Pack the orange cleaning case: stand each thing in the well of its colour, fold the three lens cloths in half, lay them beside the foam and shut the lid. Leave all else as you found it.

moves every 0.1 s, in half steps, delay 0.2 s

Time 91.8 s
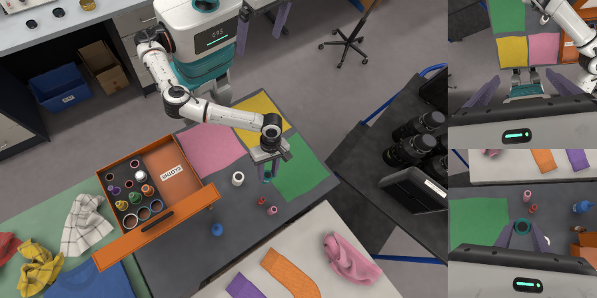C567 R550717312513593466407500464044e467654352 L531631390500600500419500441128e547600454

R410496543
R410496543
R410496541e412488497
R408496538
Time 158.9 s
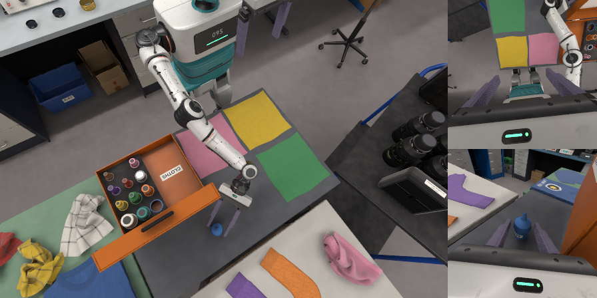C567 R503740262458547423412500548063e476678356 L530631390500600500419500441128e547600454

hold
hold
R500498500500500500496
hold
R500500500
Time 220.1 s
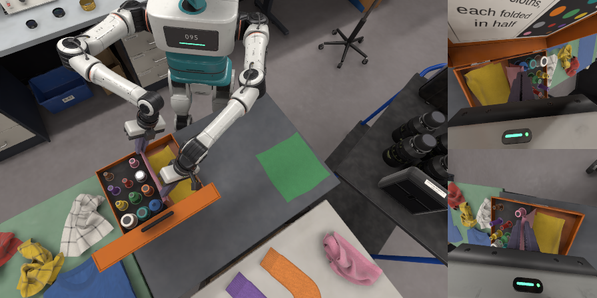C567 R426716335465591477576542549010e386648390 L453716293453583469431444455002e530657374

hold
hold
hold
hold
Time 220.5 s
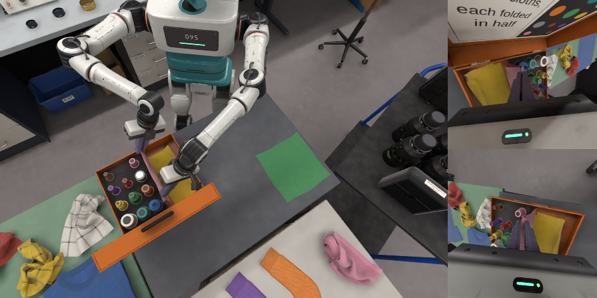C567 R426716335465591477576542549010e386648390 L453716293453583469431444455002e530657374

R498500500
hold
hold
hold
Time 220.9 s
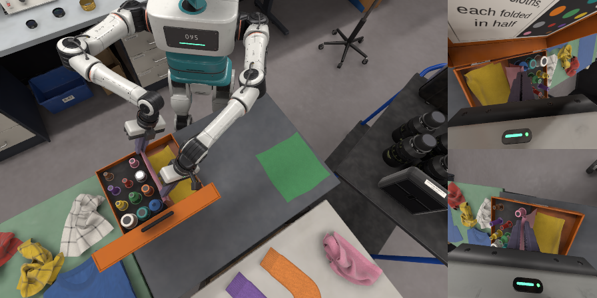C567 R426716335465591477576542549010e386648390 L453716293453583469431444455002e530657374

hold
hold
hold
hold
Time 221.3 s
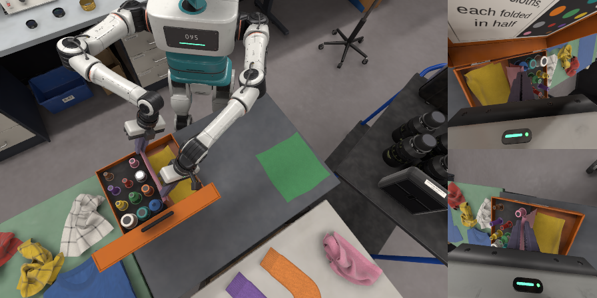C567 R426716335465591477576542549010e386648390 L453716293453583469431444455002e530657374

hold
hold
hold
hold
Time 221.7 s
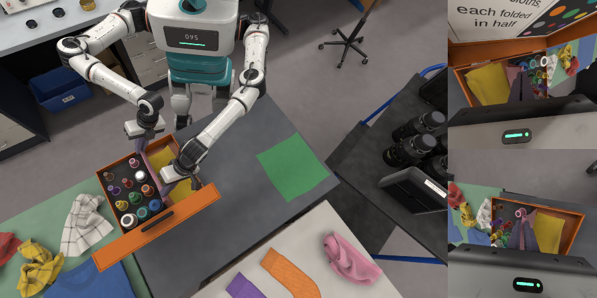C567 R426716335465591477576542549010e386648390 L453716293453583469431444455002e530657374

hold
hold
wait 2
R502508500 L502508500502500498500
R504518503500498498500 L502518500
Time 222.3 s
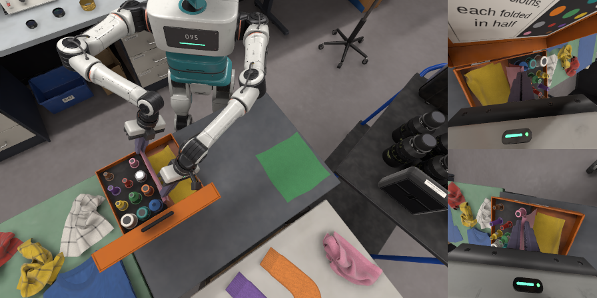C567 R426716335465591477576542549010e386648390 L453716293453583469431444455002e530657374

R505524505503498496500 L504524503502500498500
R509526505503500496500 L509526505503500496500
R515526508503500496500 L515524508503500494500
R519524513503500496500 L519524511503500494500
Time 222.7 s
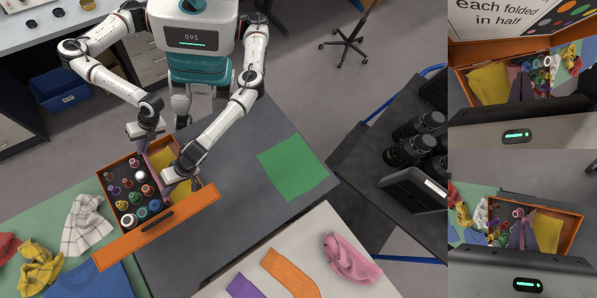C567 R427720336466592478577540550010e386650389 L455720293455584471430446454002e529659374

R520524515503500496500 L521524513505500493500
R520524515503500496500 L521526513505500493500
R519526513503500494500 L521526513505500493500
R519526513505500495500 L521526513505500493500e506496501
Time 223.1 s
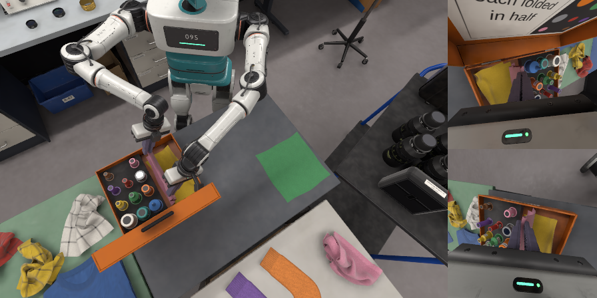C567 R431725338469593479577538551010e387652388 L458725296459587473427451452002e531659374

R521524513505500495500 L521524513505500493500
R520524515 L521522513505500493500
R520524515503500496500 L522524515505500493500
R520524515503500494500 L522524515505500491500
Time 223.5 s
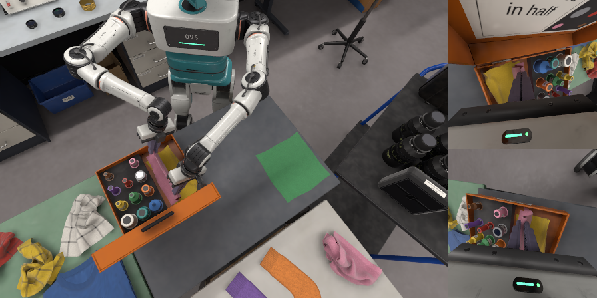C567 R436731341472594482579533552010e388656387 L463731299464590477424457451002e533659373

R522524515505500493500 L523524513507500491500
R522524515505500495500 L521522513507500491500
R521522513503500494500 L520522515505500491500
R519520513503500494500 L520522515505500491500
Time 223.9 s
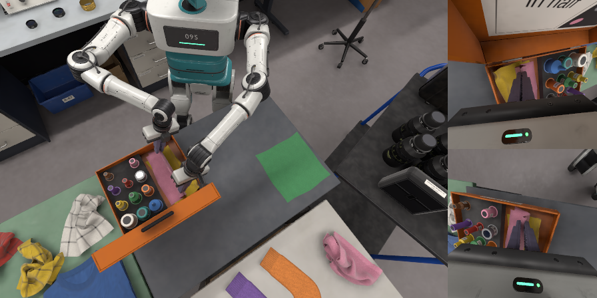C567 R440736344476596484580529553010e389658387 L468736301469593480422464449002e533660373

R519518513503500494500 L519520513505500491500
R517518510503500496500 L517518510505500493500
R513514510503500496500 L513514508505500495500
R511512508503500496500 L511510508503500494500
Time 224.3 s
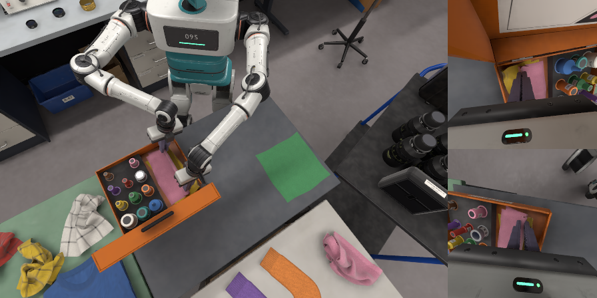C567 R444740347480597486581525553010e390661386 L472740304476596484420471448002e533661373

L505506505
hold
hold
R504500503502500498500 L504500503503500496500
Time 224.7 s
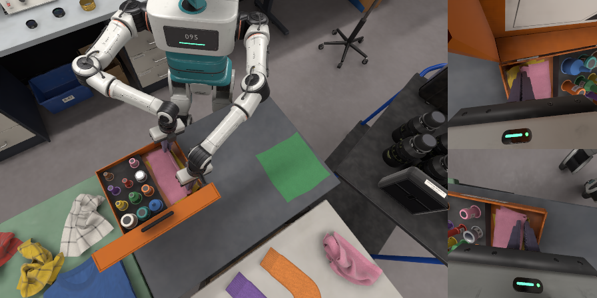C567 R446742348481597488582522553010e391663386 L474742306479597485419474447002e533661373

R505500505503500496500 L505500505505500495500
R507500505503500494500 L507500505505500493500
R507500505505500495518 L507498505505500493518
hold
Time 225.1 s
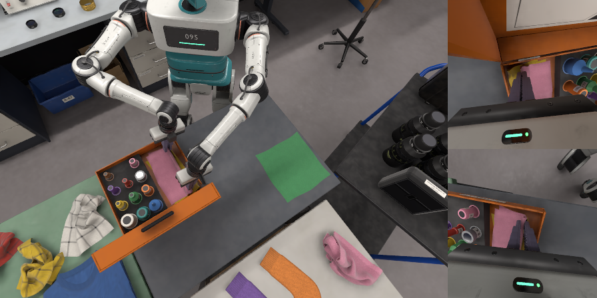C567 R447742349484598489582519554010e390663386 L475742306482598488418478447002e531661373

hold
hold
hold
hold
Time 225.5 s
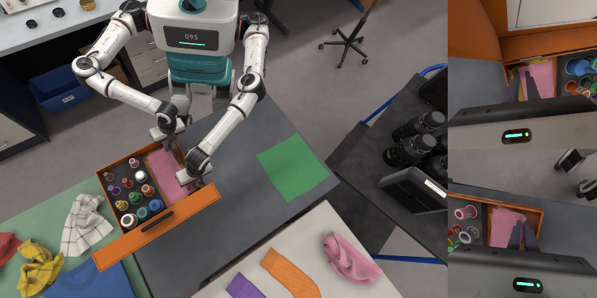C567 R448742349485598491582518554010e390663386 L475742307484598489418480446020e530661374

hold
hold
R500498500
R500490500 L502492500
R502480502500500498500 L502484500500500498500
